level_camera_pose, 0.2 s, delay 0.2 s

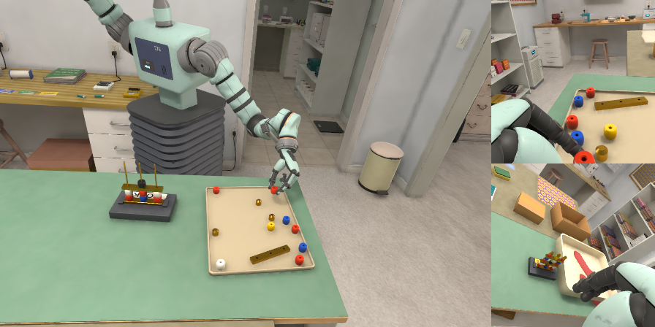R -502 62 917, 0 100 0, -56 0 -83, 81, tips 13 -10 103, 18 89 104, 3 90 105. L 123 472 634, -48 77 -42, -66 0 75, 7, tips 12 -25 104, 13 -52 106, 5 -37 56. Base. Camera 536, 5 53 85, 100 -9 0
R374516479500600500444500417081t500500500i500500500m500500500 L531618408452577458434500575007t500500500i500500500m500500500 B500500500

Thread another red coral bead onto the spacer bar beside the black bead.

L508609409463577448419500558000t501491498i501509497m500499497
